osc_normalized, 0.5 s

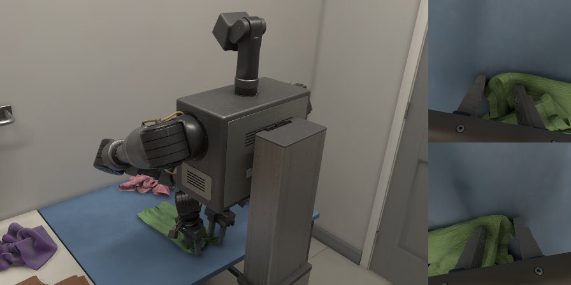R 195 -60 816, 1 16 -99, -100 5 0, 40. L 200 42 816, 0 -15 -99, 100 -5 1, 40. Base. Camera -666 824 1755, 65 -64 -41, -69 -72 4

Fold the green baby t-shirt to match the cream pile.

[0.026, 0.001, 0.002, -0.005, -0.001, -0.002, 0.50, 0.022, -0.004, 0.002, -0.007, -0.002, -0.001, 0.45, 0.000, 0.000, 0.000]
